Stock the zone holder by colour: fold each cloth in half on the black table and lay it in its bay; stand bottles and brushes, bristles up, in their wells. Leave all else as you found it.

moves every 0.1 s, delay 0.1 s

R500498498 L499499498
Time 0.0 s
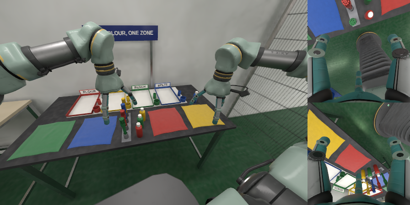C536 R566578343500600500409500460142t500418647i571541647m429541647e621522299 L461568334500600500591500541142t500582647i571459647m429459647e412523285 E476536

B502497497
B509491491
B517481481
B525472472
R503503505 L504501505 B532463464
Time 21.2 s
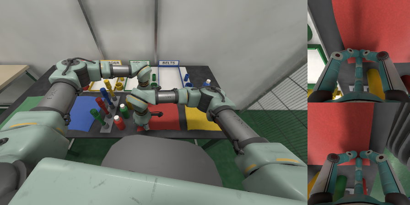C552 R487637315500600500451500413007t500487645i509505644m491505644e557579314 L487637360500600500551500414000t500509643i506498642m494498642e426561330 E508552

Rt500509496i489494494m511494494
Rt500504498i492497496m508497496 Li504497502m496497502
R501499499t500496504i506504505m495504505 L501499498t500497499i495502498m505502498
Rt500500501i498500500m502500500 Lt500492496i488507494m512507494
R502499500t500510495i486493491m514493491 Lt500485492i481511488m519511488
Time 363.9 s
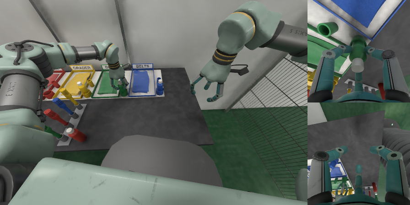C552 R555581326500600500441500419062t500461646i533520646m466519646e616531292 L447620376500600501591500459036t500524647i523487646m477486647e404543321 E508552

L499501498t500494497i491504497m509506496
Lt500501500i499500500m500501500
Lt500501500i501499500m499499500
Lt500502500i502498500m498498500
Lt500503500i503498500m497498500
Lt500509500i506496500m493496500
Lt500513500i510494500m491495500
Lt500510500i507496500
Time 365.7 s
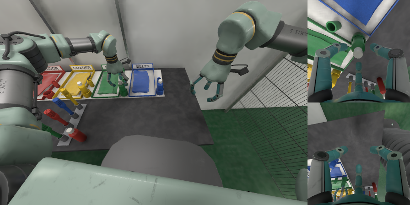C552 R555581326500600500441500419062t500461646i533520646m466519646e617531292 L447608376500600501591500459063t500539647i534480646m466480647e404537320 E508552

L501480499
L500487499
hold
hold
hold
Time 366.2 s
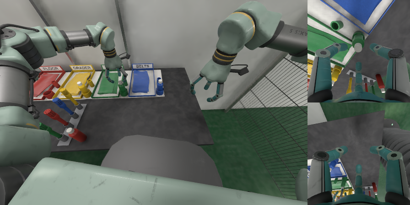C552 R555581326500600500441500419062t500461646i533520646m466519646e617531292 L447603376500600500591500459063t500539647i534480646m466480647e404534320 E508552

hold
L499496494500498500500
L498492488500497500500
L496489481500495500500
L494488476500495500500
L491489471500494500500
L490491468500494500500t500501500i501500500m499500500
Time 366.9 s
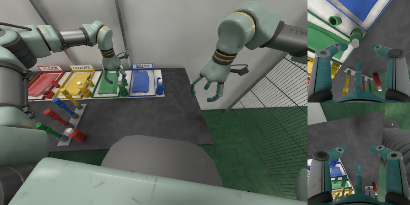C552 R555581326500600500441500419062t500461646i533520646m466519646e617531292 L445601370500600500593500464063t500539647i534480646m466480647e399532316 E508552

L488494464500493500500
L486496460500492500500
L482498454499491500500
L479498448499491500500m499499500
L475499443499491500500
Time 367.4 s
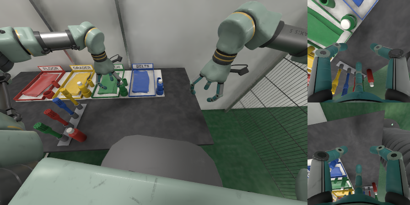C552 R555581326500600500441500419062t500461646i533520646m466519646e617531292 L440599355500600501597500474064t500540647i535480646m466480647e386532306 E508552

L473499439500491500500
L471499437500491500500
L470499436500491500500t500501500i501499500
L470499438499491500500
L470499441499491500500
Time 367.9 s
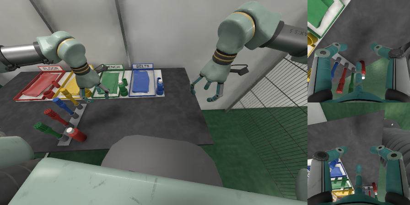C552 R555581326500600500441500419062t500461646i533520646m466519646e617531293 L429599331500600501599500487065t500541647i535480646m465480647e370537287 E508552

L472499447499491500500
L474499452499491500500
L475500458500492501500
L476501462500494501500
L476503466500495501500
